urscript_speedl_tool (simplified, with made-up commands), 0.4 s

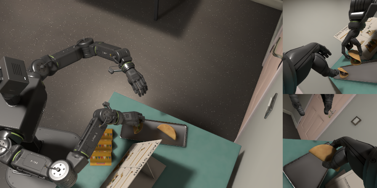R -23 1493 716, 29 95 7, 94 -30 17, 38, tips 13 14 104, 20 65 105, 5 65 105, -9 35 47, -18 34 43. L -12 1429 834, 34 71 -62, -34 70 62, 52, tips 13 -7 104, 17 -71 105, 3 -71 105, -10 -71 102, -23 -73 92. Base. Camera 1592, 0 87 50, 100 0 0

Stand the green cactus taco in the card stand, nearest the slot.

right: speedl(in_tool([-0.032, -0.112, -0.051, -0.17, 0.40, -0.81]), a=5)
right: rq_move(180)
right: set_thumb([0.000, 0.000, 0.000])
right: set_index([0.000, 0.000, 0.000])
right: set_middle([0.000, 0.000, 0.000])
right: set_ring([0.000, 0.000, 0.000])
right: set_little([0.000, 0.000, 0.000])
left: speedl(in_tool([0.001, -0.001, 0.000, 0.00, 0.00, 0.00]), a=5)
left: rq_move(91)
left: set_thumb([0.000, 0.000, 0.000])
left: set_index([0.000, 0.000, 0.000])
left: set_middle([0.000, 0.000, 0.000])
left: set_ring([0.000, 0.000, 0.000])
left: set_little([0.000, 0.000, 0.000])
set_base([0.000, 0.000, 0.000])
